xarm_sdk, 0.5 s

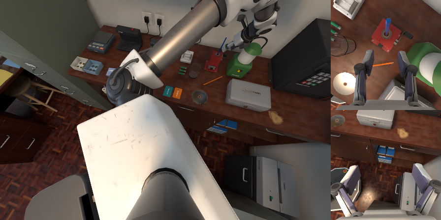R 507 -330 321, 46 63 -63, 83 -55 7, 96. L 699 386 218, 10 43 -90, 98 -22 0, 46. Camera 81 45 707, 17 32 -93, 88 -47 0
right.set_servo_cartesian([506.7, -330.3, 320.8, 173.6, -50.8, 61.7])
right.set_gripper_position(850)
left.set_servo_cartesian([699.5, 386.2, 218.2, -180.0, -26.0, 77.2])
left.set_gripper_position(410)

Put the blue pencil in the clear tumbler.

right.set_servo_cartesian([507.6, -327.9, 321.1, 173.5, -50.6, 61.8])
left.set_servo_cartesian([715.5, 451.4, 185.4, -180.0, -26.4, 76.8])
left.set_gripper_position(315)
